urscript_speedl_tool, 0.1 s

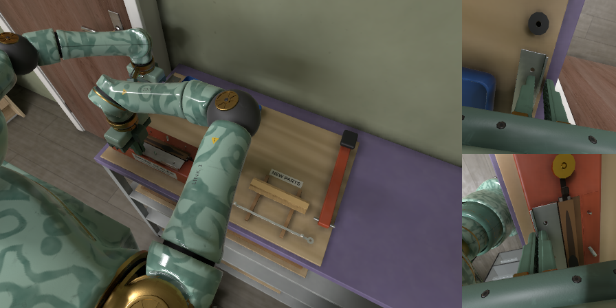R -245 649 418, 1 100 0, 45 0 89, 2. L -261 715 685, 0 100 -1, -89 0 45, 14. Base. Camera 739, 1 85 53, 100 -1 0

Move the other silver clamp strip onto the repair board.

speedl(in_tool([-0.035, 0.014, -0.128, 0.00, 0.00, 0.00]), a=5) # right
rq_move(255) # right
speedl(in_tool([0.007, -0.003, -0.056, 0.00, 0.00, 0.00]), a=5) # left
rq_move(222) # left
set_base([0.000, 0.000, 0.00])
